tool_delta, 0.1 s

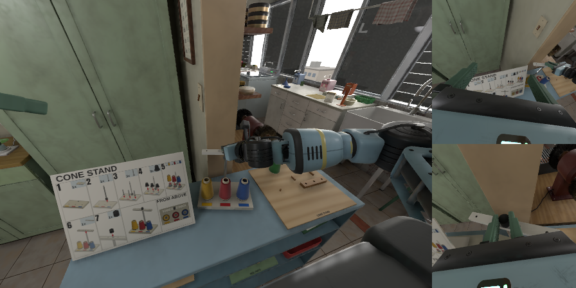R 44 347 485, -37 48 80, 91 0 42, 21. L -342 75 227, 9 53 84, 99 5 -14, 110. Base. Head -17 34. Camera 604, 0 56 83, 100 0 0

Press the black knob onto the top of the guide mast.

R477502512500492500480 L503500501500500500500 B500500500 E501500
